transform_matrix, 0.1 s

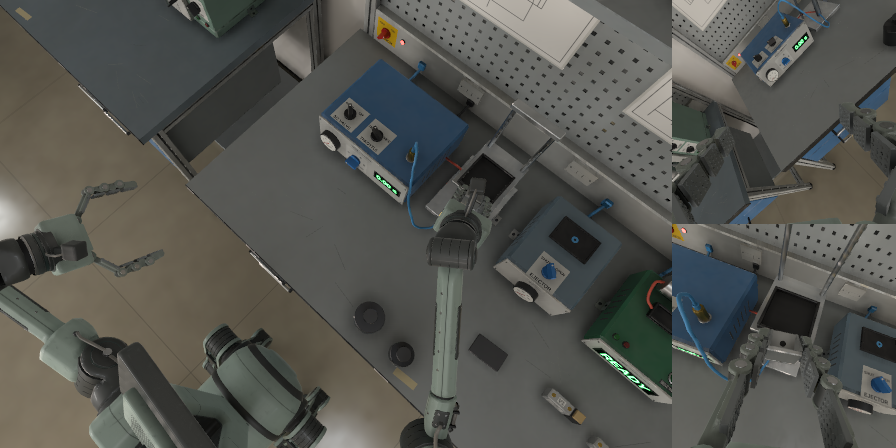R 816 -97 261, 72 14 -68, 18 -98 -1, 35. L 350 299 346, 81 -14 -57, -41 -83 -37, 116. Camera 416 -110 1061, 21 21 -96, 69 -73 -1
right matrix: 0.672 0.178 0.719 0.816 0.115 -0.984 0.137 -0.097 0.732 -0.009 -0.681 0.261; gripper: 0.035
left matrix: 0.425 -0.408 0.808 0.350 -0.534 -0.834 -0.141 0.299 0.731 -0.371 -0.572 0.346; gripper: 0.116

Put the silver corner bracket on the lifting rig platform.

right matrix: 0.661 0.163 0.732 0.861 0.111 -0.987 0.119 -0.094 0.742 0.002 -0.670 0.255; gripper: 0.000
left matrix: 0.425 -0.410 0.807 0.350 -0.534 -0.834 -0.142 0.299 0.731 -0.370 -0.573 0.346
